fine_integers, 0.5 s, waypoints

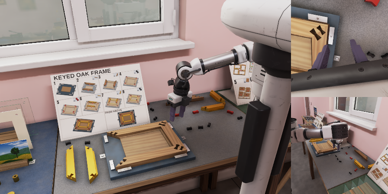R 656 101 70, 7 10 -99, 39 -92 -7, 50. Base. Camera -177 466 613, 87 -23 -44, -28 -96 -5
65573,10135,7007,-29913,-6088,-1422,5033,0,0,0

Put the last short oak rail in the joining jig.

75862,2473,7000,-25904,-13422,-3209,5033,-21,-5,1
